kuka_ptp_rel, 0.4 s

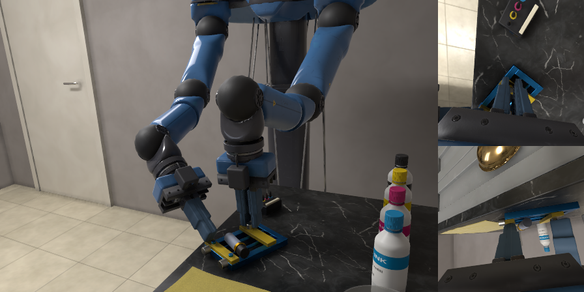R joints -17 54 33 49 -54 -66, 763 135 37, 36 75 -56, -90 43 -1, 0. L joints -4 52 55 -2 -110 4, 689 185 37, -4 4 -100, -2 100 4, 11. Torso joints 623. Camera 1229 427 348, -84 -47 -28, -47 88 -6

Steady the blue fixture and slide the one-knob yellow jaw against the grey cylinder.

R: GRIP(0.3)
L: PTP_REL {A1 0.17, A2 -0.25, A3 0.70, A4 1.60, A5 0.64, A6 22.84}
L: GRIP(0.4)
